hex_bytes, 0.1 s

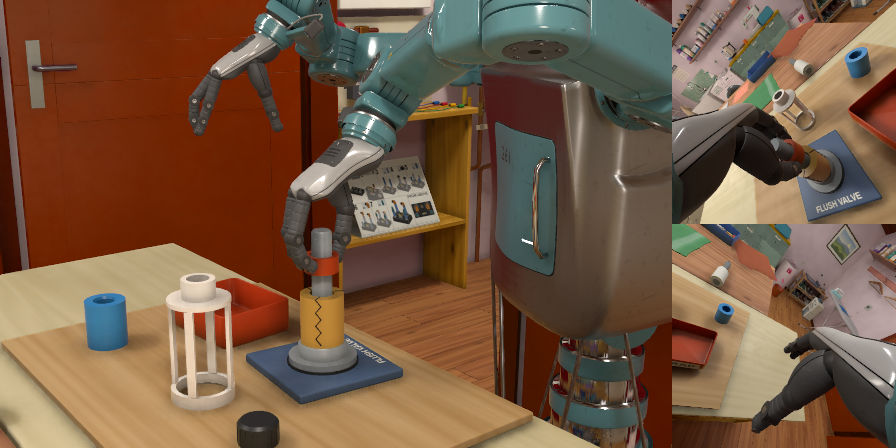R -149 186 1309, 0 100 0, -98 0 -22, 96, tips 15 -12 123, 21 106 124, 4 106 125. L -19 291 973, 0 100 0, 75 0 66, 31, tips 15 -24 124, 22 -70 125, 4 -71 125. Base. Camera 447, 0 25 97, 100 1 0

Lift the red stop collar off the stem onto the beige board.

8008008008008008000008008008008008008008008008007FD7FF7157FF80181DD50800800800800800800800800800800800800
